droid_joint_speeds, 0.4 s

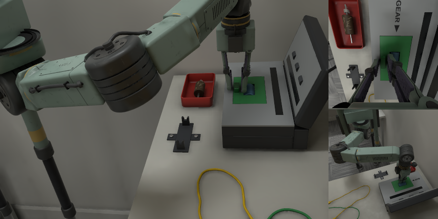R joints 35 106 -80 101 -72 96 -22, 690 149 91, 0 -1 -100, 100 0 0, 21. Torso joints 523. Camera 710 -659 544, -21 82 -54, 98 17 -12

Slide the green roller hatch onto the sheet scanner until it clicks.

[0.00, 0.01, 0.02, -0.01, 0.02, 0.01, -0.01, 0.82, 0.000]
